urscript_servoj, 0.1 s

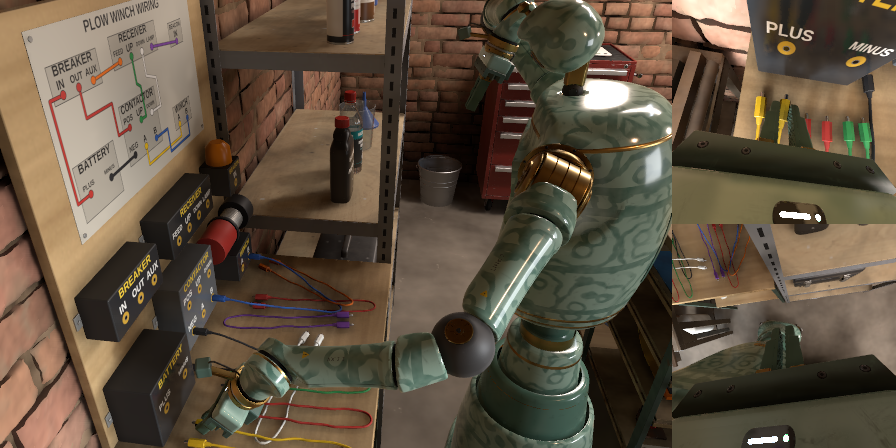R joints 131 36 -67 136 -98 118 -133, 264 -105 418, 32 12 -94, 35 -94 0, 6. L joints 25 62 -23 65 79 -44 9, 533 625 25, 63 13 -76, 19 -98 -1, 13. Torso joints 355. Base. Camera 64 1118 794, 35 -79 -50, -92 -40 0
servoj([2.2862, 0.6306, -1.1614, 2.3672, -1.7171, 2.0554, -2.3234]) # right
rq_move(241) # right
servoj([0.4365, 1.0847, -0.3999, 1.1333, 1.3774, -0.7594, 0.1590]) # left
rq_move(224) # left
set_torso([0.355])
set_base([0.000, 0.000, 0.0000])

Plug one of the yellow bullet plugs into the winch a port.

servoj([2.2855, 0.6323, -1.1616, 2.3678, -1.7174, 2.0551, -2.3245]) # right
rq_move(236) # right
servoj([0.3998, 1.1755, -0.3923, 1.3021, 1.3493, -0.8305, 0.3490]) # left
rq_move(254) # left
set_base([0.000, 0.000, 0.0001])
